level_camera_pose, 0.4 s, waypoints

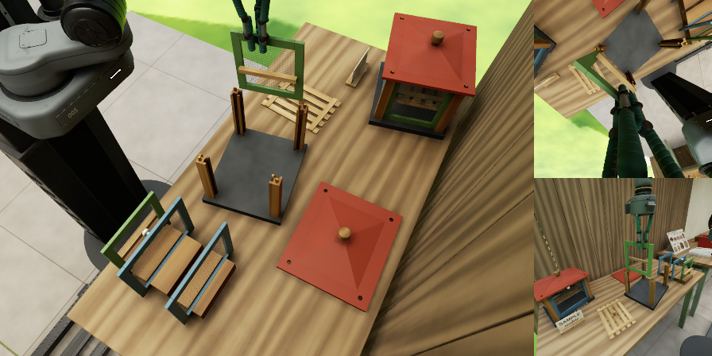R -25 560 667, 5 100 -1, -32 1 -95, 13. Base. Camera 1680, -1 86 51, 100 1 0
R494640417505600499468501405013 B500500500

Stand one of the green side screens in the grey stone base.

R494674416501600501468501405000
